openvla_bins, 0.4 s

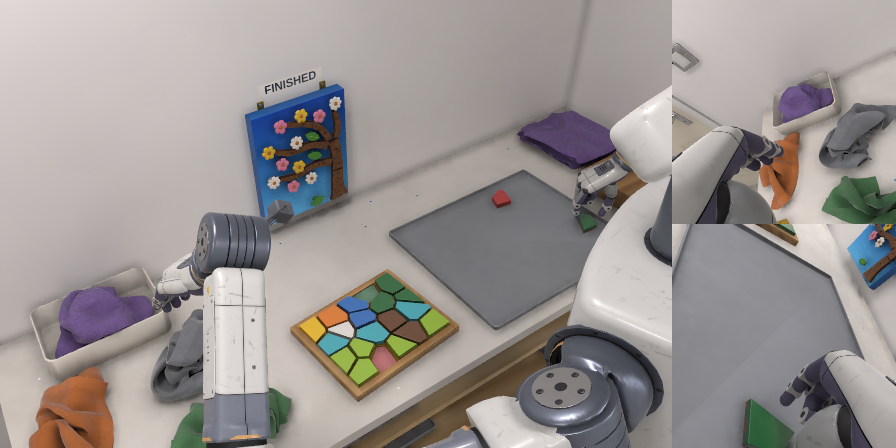R 614 -27 1541, 4 77 63, -100 8 -2, 28, tips 15 17 124, 15 76 125, 6 44 74, -10 40 66, -21 39 60. L -183 128 914, 5 77 63, 79 36 -49, 96, tips 15 12 123, 21 -106 124, 4 -106 125, -12 -107 122, -28 -104 102. Base. Camera 1028, -5 -77 -63

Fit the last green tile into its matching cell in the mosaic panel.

129 138 137 128 125 126 73 128 128 128 128 128 128 128 128 128 128 128 128 128 128 128 128 128 128 128 128 128 255 128 128 128 128 128 128 128 128 128 128 128 128 128 128 128 128 128 128
